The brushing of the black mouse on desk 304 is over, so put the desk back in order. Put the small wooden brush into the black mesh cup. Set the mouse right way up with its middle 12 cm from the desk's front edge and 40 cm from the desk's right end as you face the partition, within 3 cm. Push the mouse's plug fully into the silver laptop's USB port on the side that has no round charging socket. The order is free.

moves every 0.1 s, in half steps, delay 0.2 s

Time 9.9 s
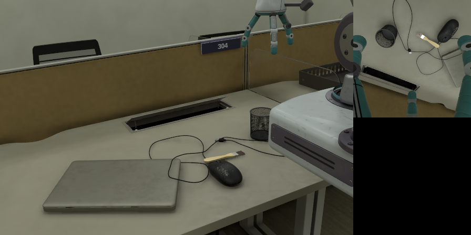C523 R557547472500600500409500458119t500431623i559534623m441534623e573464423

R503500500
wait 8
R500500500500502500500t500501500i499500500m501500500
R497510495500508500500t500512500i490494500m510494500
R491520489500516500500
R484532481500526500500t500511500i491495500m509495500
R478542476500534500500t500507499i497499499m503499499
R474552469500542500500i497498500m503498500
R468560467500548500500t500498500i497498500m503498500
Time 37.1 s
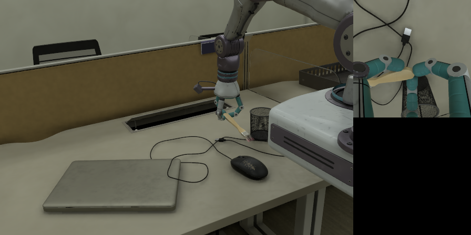C523 R532605498495599510553494584013t500482612i507504608m488507611e552506457

R535424509531510513500
R536434513531510513500
R538444511531510513500
R539452513531510513500
R541458514532512512500
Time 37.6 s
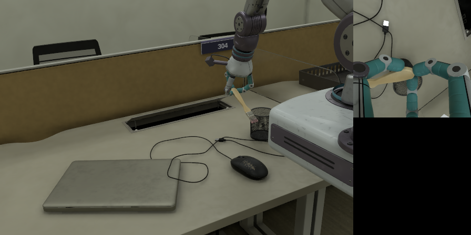C523 R539586501485592536562480576013t500482612i507504608m489507611e560487449

R542468515532512512500
R542474515533510510500
R544480514533510510500
R541482514532510509500
R538486511528510508500
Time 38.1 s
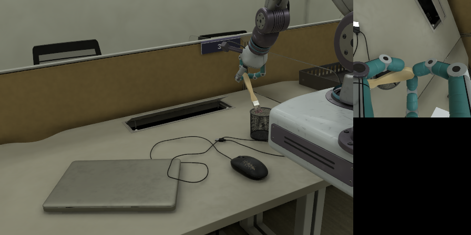C523 R548576505481577561571468563013t500482612i507504608m489507611e566481446

R533488510526508507500
R528490508520506504500
R520492507516504503500
R515496505509504502500
R507500501504502501500
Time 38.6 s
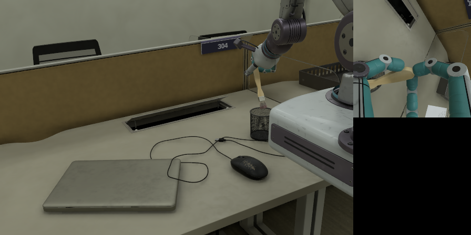C523 R556572508482559578577460549013t500482612i507504608m489507611e570483449

hold
hold
hold
R502514504
R501530508
R501546508m510494494
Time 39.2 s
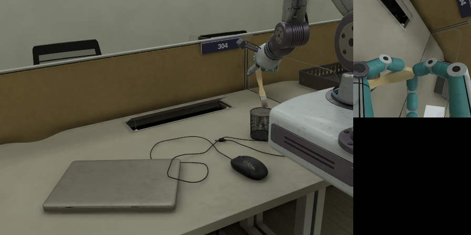C523 R557572509482556581578458546013t500482612i507504608m489507611e570484450

R502554504
R502560501
R501562498
R501558498
R503554497
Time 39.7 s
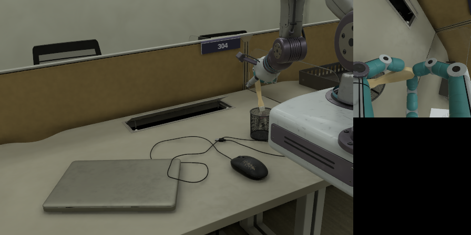C523 R557583510482556581578458546013t500482611i507504608m488507611e569494457

R503544497
R501534498t500506496i496497497m508495495
R501518498t500502499i499499499m503498499
Rt500499500i501500500m499500500
Rt500497500i503502500m497502500
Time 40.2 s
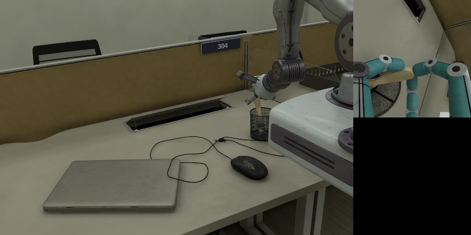C523 R557596510482556581578458546013t500482611i507504608m488507611e567506463

Rt500495500i504503500m496502499
Rt500491501i512507502m491505499
Rt500495500m493504499
Rt500500499
Rm498501500
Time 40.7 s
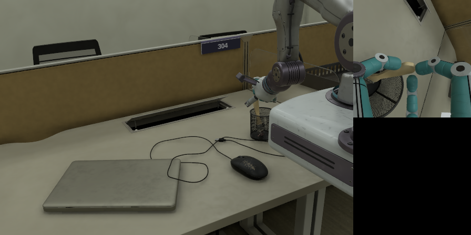C523 R557596510482556581578458546024t500476612i512507609m484509611e567507463

hold
hold
hold
R503486490
R505470478
R504454464498498496500
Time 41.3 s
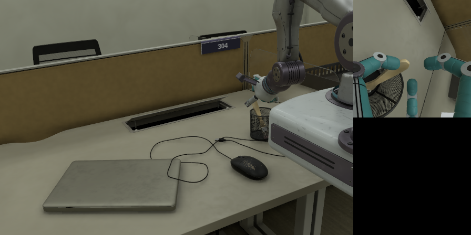C523 R557596510482556581578458546034t500476611i520512611m479512611e567507463

R502448457497492492500
R490458462490484481500
R477476475485474471500
R466492484483466464500
R461500490482462463500
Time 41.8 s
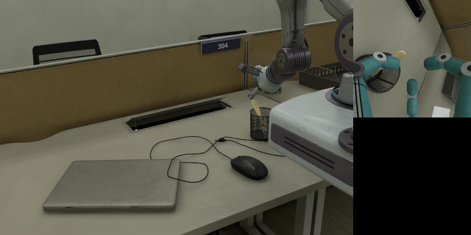C523 R557587502481559578573455551034t500476611i520512611m479512611e567496457

R460504492482460463500
R460506495482458466500
R460514497482456466500
R458524503483456467500
R455536509485454469500
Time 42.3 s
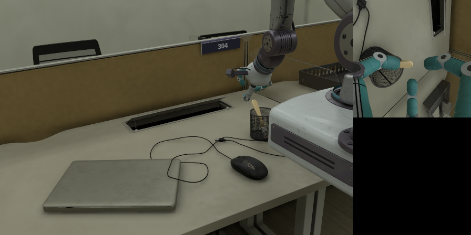C523 R548587499480576562536447577034t500476611i520512611m479512611e564488451

R456542512485454469500
R459544515485456471500
R463540513487460475500
R467536511490464481500
R474530509492470485500
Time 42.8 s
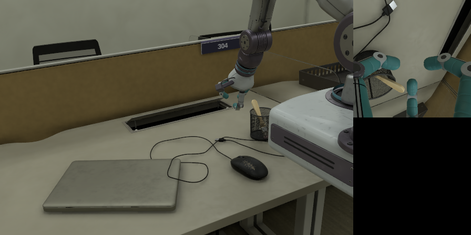C523 R536597502482590541485457589034t500476611i520512611m479512611e556496454

R481522507493476489500
R486516504495482490500
R493508502
hold
hold
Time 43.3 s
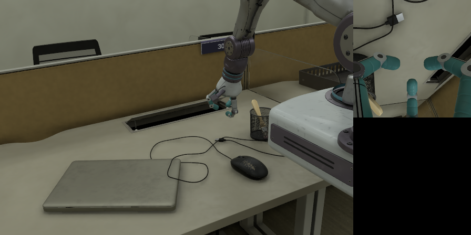C523 R530604503485594531461466585034t500476611i520512611m479512611e553503456

R501498498500500500500
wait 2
Rt500498502i502501502m499501502
Rt500490508i510506509m491505508
Rt500473513i524514513m477514513
Rt500463511i532519511m468518511
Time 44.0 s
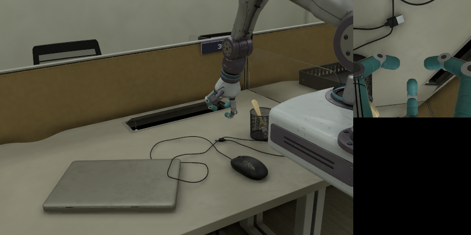C523 R530604503485594531460466585036t500475612i521512612m478513612e553503456

Rt500465504i529517504m470517504
Ri519511499m481511499
hold
Ri504502499
hold
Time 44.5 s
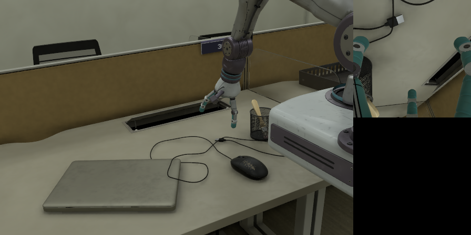C523 R530604503485594531460466585119t500432623i558533623m442533623e553503456

R503504503t500511500i489494500m510494500
R503514505t500514500
R503522505i490494500m510494500
R502524507t500508500m503498500
R502524507i496498500m504498500
R502524507t500497500
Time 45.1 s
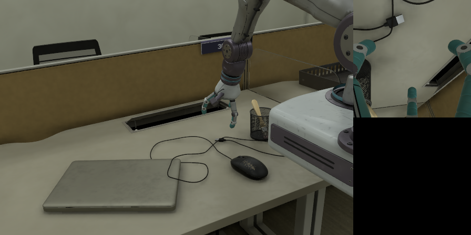C523 R530607504485594531460466585099t500444623i548528623m451528623e553506457

R503524508t500499501i491495501m509495501
R502524507t500501500i499499500m502499500
R503522505i496498500m504498500
R503520503t500509500i491495500m509495500
R503516503t500501499i502501499m498501499
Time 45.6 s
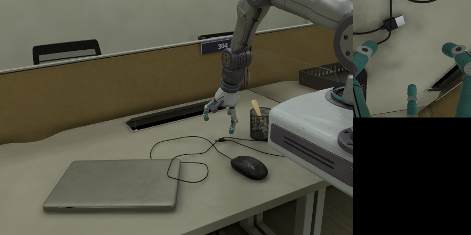C523 R530614506486594531460466585087t500446624i542524624m457525624e552513460

R503516500
R503516500
R501516498i504502500
R499512504
R494504513
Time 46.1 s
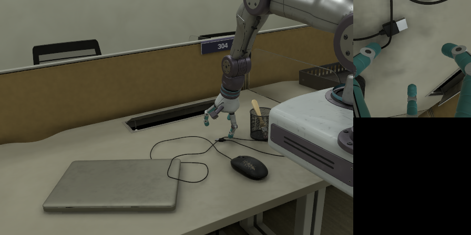C523 R530618507486594531460466585087t500449623i543525623m457525623e552516460

R489500519
R487498521502498501500
R483498523
R480498523500498500500
R473498522500496500500
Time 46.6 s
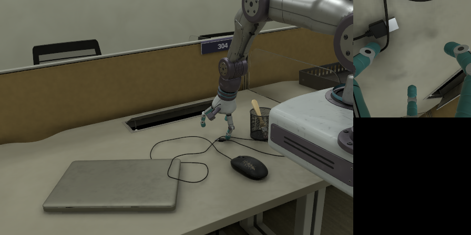C523 R528619510486594531460466585090t500448623i545526623m456526623e551521461

R470498519
R466498518502494501500
R464500514502494501500
R464498511502494501500
R467498508500494500500
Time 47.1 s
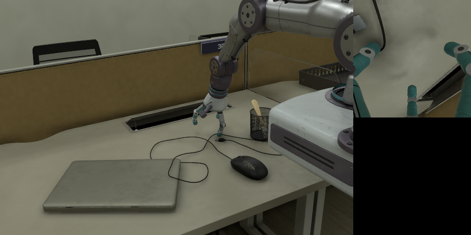C523 R521619516485594530457466584090t500448623i545526623m456526623e549527461

R476500506
R489500501
hold
hold
hold
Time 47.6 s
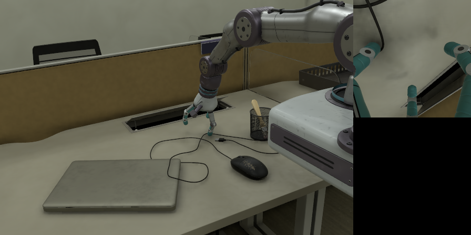C523 R514620518484594529454466582090t500448623i545526623m456526623e546534459

R505480497t500514500i490494500m511494500
R508464494500498500500
R516454485498490496500i490494500m511494500
R524456475495480490500t500505500i490494500m511494500
R529468467490468484500i490494500m510494500
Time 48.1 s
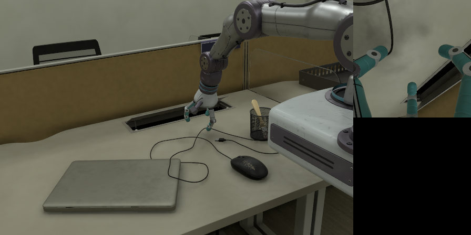C523 R515614516484594529452467581067t500461623i536521623m465520623e547526459

R531484461489460480500t500506500i490494500m510494500
R535494456487452478500t500511500i489494500m510494500
R538494453484450479500t500512500i489494500m509495500
R536494452483450480500t500512500i495497500m504498500
R533494455483454483500t500505500i495497500m504498500
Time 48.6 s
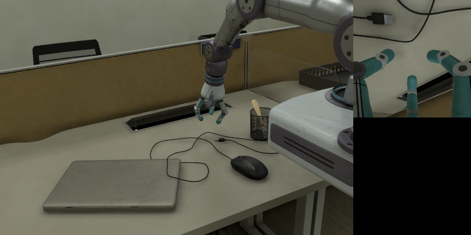C523 R522610508491598518425481564043t500469623i524514623m477513623e548518459

R530496462485460487500t500505500
R526496470487468491500t500502500i496497499m504498499
R521498476490474494500t500506498i491495496m508495497
R516498482491480495500t500501500i497499499m502499500
R509498489i502501501m499501501
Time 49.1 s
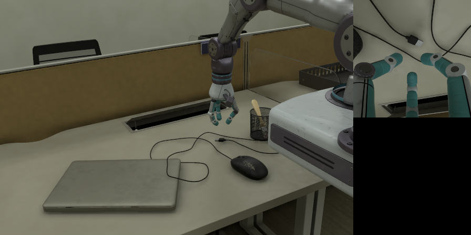C523 R529609497499600503406498533024t500479623i516509623m484509622e549513458

hold
hold
hold
R501512498500504500500t500502500i496498499m503498499
R501526496500508500500t500506498i492495497m508495497
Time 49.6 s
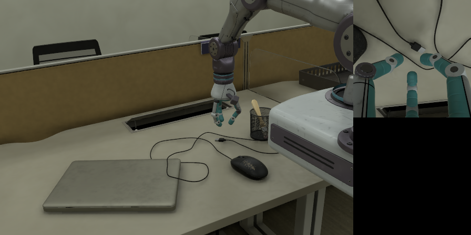C523 R530609496500600500404500529026t500480623i517510623m483510623e550513458

R500538494500510500500t500502500i497498499m503498499
R501540496500510500500i502501501m498501501
R501536496500508500500t500498501
R503530497502506501500
R501524498
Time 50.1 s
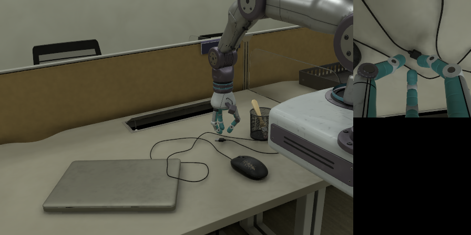C523 R530617495500600500406500535019t500482623i514508623m486508622e549518459

R503520500
R503512500500500500500
R503504500
hold
R501498498
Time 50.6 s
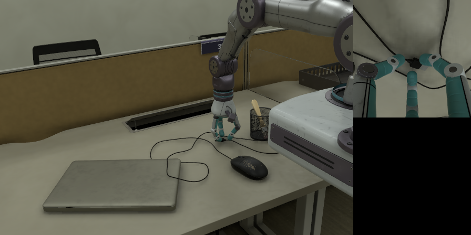C523 R530622495500600500407500537023t500482623i516509624m484509623e548523460

hold
R501500498
R502502501
R502506501
R502506501
R502504501
hold
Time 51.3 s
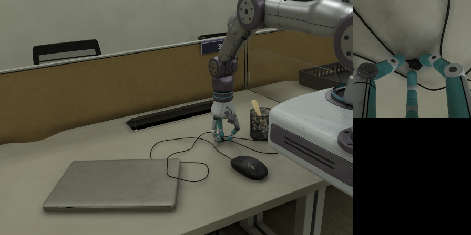C523 R530623495500600500407500537023t500482623i516509624m484509623e548524460

hold
hold
Rt500504500i495497500m505497500
hold
Rt500505500
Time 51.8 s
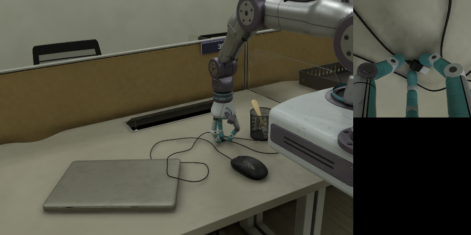C523 R530623496500600500407500537023t500482623i516509624m484509623e548525460

Rt500505500i494497499m505497499
Rt500505500i499499499m501500499
Rt500505500
Rt500504498i492496497m507496497
Rt500509495i485491492m515491492
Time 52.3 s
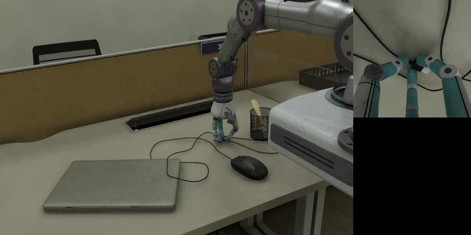C523 R530623496500600500407500537014t500487624i512507624m487508624e548525460

Rt500514491i478487486m522487486
Rt500511494i480489487m520489488
Rt500501499i487492492m513492493
Rt500492504i492495496m508495496
hold
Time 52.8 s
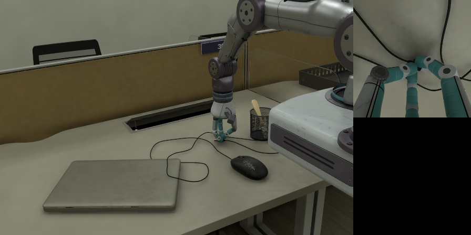C523 R530623496500600500407500537003t500501616i510506623m489506623e548525460

Rt500495503
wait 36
R503498497
R503494497
R501488498
R502482501t500501499i491495495m510494495
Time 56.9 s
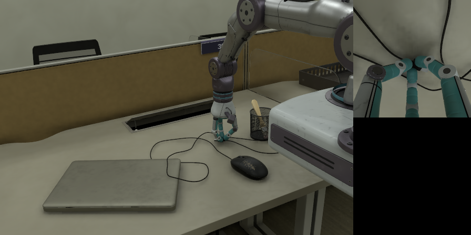C523 R530623495500600500407500537007t500493621i510506623m489506623e548525460

R503478500t500502499i490494494m511494494
R504476498t500503498i488493493m512493493
R501478498t500503498i487493492m513493492
Rt500503499i486492492m514492492
Rt500503499i485491491m515491491
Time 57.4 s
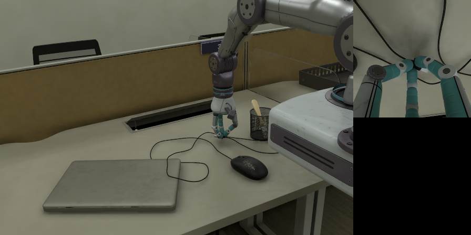C523 R530618495500600500407500537005t500495620i510506623m489506623e548520459

R503498500t500503499i484491490m516491490
Rt500503498i483490488m517490489
Ri482490487m518489488
hold
R497496492500498500500i483490489m518490489
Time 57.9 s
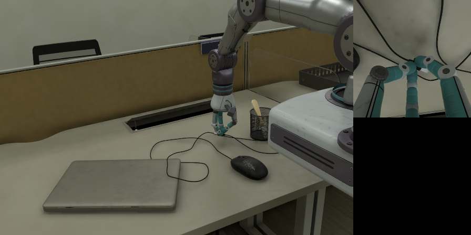C523 R530617495500600500407500537003t500499618i510506624m489506623e548520459

R488490477500494500500m517490489
R477482456500490500500t500499500
R467478440500486500500
R460476424500484500500i484491489
R456476410500480500500i483490489
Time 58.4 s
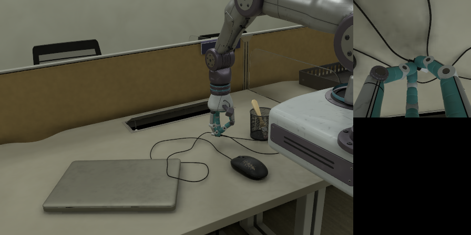C523 R526615490500600500405500532002t500500617i510506624m489506623e546516457

R454480400500480500500t500501500i482490488m518489488
R454486397500480500500t500502499i481489487m519489487
R458492401498480499500
R465494412498482499500
R473494427498486499500t500500501i482490487
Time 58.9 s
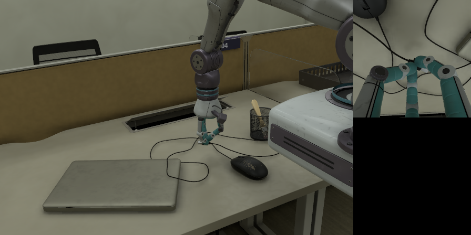C523 R515611467499600501401499516002t500500617i510506624m489506623e537505446

R480496443500490500500i482490488m518490488
R487498463500494500500t500499501
Ri483490489m517490489
Rt500499500i484491489m516491489
Rt500498501i485491490m516491490
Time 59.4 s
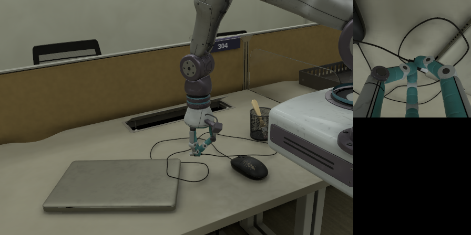C523 R509610452500600500400500507002t500500617i510506624m489506623e530502436

hold
R501500498
R497512500
R492526501500502500500
R489536501500504500500
R487540500
R487534500502504501500
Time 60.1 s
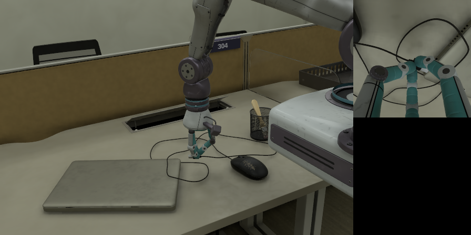C523 R508612452500600500400500507003t500498618i510506624m489506623e528504436

R490526499
R492518501
R492514501500500500500
R494508500
hold
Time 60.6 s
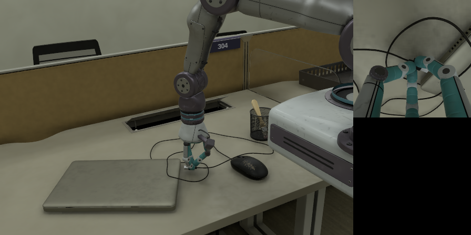C523 R504621452500600500400500510003t500498618i510506624m489506623e525513437

hold
hold
R498498499500498500500
R496496499500496500500
R496498499
R497500500
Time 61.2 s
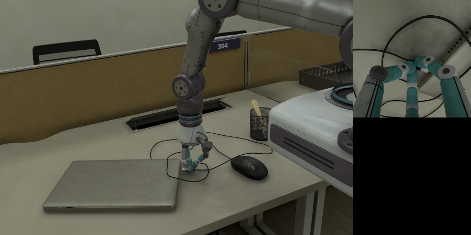C523 R503621452500600500400500509003t500498618i510506624m489506623e525513437

R497502500
hold
R502500501
R502500501
hold
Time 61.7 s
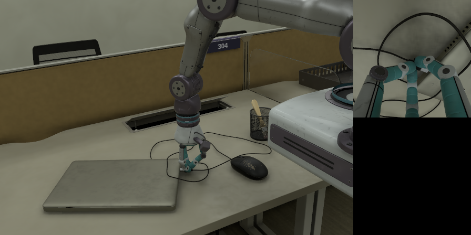C523 R502622452500600500400500508003t500498618i510506624m489506623e524514436

R500500500
R502502501
hold
R502500501
hold
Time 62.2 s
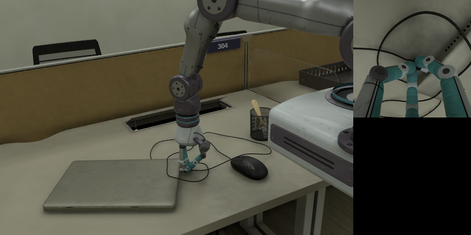C523 R502622453500600500400500508003t500498618i510506624m489506623e524515436

R498498499500504500500
R498498499502508501500
R497498497502508501500
R497498497500506500500
R497496497500506500500
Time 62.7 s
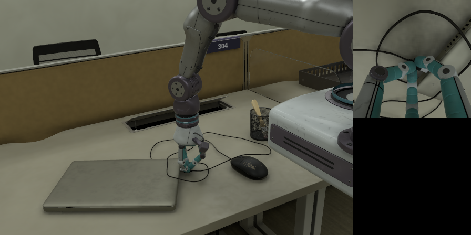C523 R501622452500600500401500511003t500498618i510506624m489506624e524515436

hold
hold
hold
R497498500
R494498500
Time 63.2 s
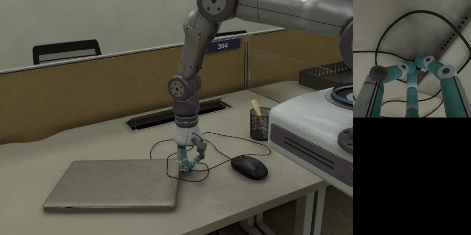C523 R501622452500600500401500515003t500498618i510506624m489506624e524515436

R493498499
R493498499
R493498499
hold
R494498500502500501500
R494498500t500501500
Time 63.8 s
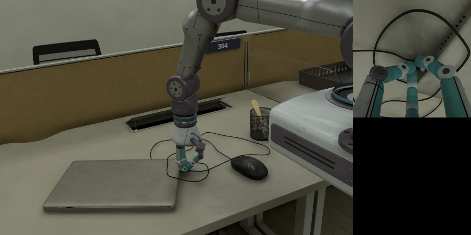C523 R500622452500600500401500515003t500498618i510506623m489506624e523515436

hold
hold
R497500500t500496501i489494493m511493493
R499500502t500489503i498499497m503498497
Rt500485505i505503500m497502500
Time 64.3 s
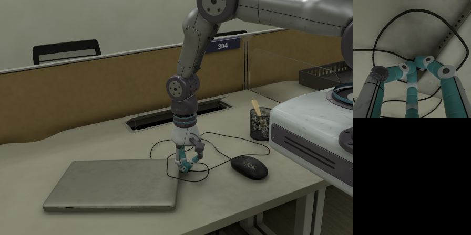C523 R500622452500600500401500515003t500499618i510506623m489506624e523515436

R500498500t500488504i506503500m496502500
R511500499500496500500i506503500m495503500
R523504498500492500500i503502500m497502500
R525506498500492500500
R523504498500492500500t500499500
